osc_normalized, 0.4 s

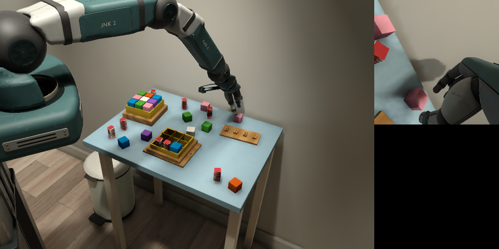R 748 214 68, 24 -26 -94, 73 68 -1, 25, tips 15 19 125, 15 75 126, 6 44 74. Base. Camera 103 -634 743, 36 72 -59, 90 -44 2

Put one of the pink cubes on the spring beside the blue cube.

[0.066, 0.021, -0.004, -0.006, -0.001, 0.006, 0.48, 0.000, 0.000, 0.000, 0.000, 0.000, 0.000, 0.000, 0.000, 0.000, 0.000, 0.000, 0.000]
